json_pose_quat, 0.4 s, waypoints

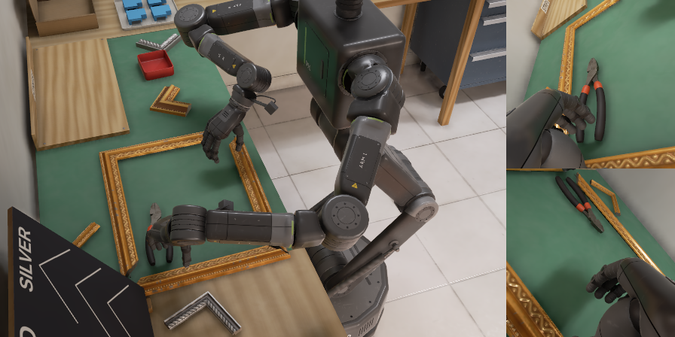R 320 6 59, 0 -1 -100, 95 32 -1, 58, tips 16 9 124, 21 83 126, 4 82 126, -13 83 122, -27 82 109. L 520 302 60, 0 1 -100, -33 95 1, 59, tips 14 -9 125, 21 -83 125, 4 -83 126, -13 -84 121, -27 -83 109. Base. Camera 603 1154 1109, -22 -70 -69, -95 30 0
{"right": {"position": [0.320, 0.006, 0.059], "rotation": [0.000, 0.585, 0.811, -0.004], "gripper": 0.058, "thumb": [0.016, 0.009, 0.124], "index": [0.021, 0.083, 0.126], "middle": [0.004, 0.082, 0.126], "ring": [-0.013, 0.083, 0.122], "little": [-0.027, 0.082, 0.109]}, "left": {"position": [0.520, 0.302, 0.060], "rotation": [0.000, 0.165, -0.986, -0.004], "gripper": 0.059, "thumb": [0.014, -0.009, 0.125], "index": [0.021, -0.083, 0.125], "middle": [0.004, -0.083, 0.126], "ring": [-0.013, -0.084, 0.121], "little": [-0.027, -0.083, 0.109]}, "base": [0.000, 0.000, 0.000]}

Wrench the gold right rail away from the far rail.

{"right": {"position": [0.361, -0.062, 0.059], "rotation": [0.001, 0.328, 0.945, -0.002], "thumb": [0.015, 0.010, 0.124], "index": [0.021, 0.084, 0.126], "middle": [0.004, 0.083, 0.125], "ring": [-0.013, 0.084, 0.122], "little": [-0.027, 0.086, 0.109]}, "left": {"position": [0.572, 0.249, 0.060], "rotation": [-0.003, 0.435, -0.901, -0.001], "gripper": 0.058, "thumb": [0.015, -0.010, 0.125], "index": [0.021, -0.084, 0.125], "middle": [0.004, -0.084, 0.126], "little": [-0.028, -0.086, 0.109]}, "base": [-0.001, 0.000, 0.000]}
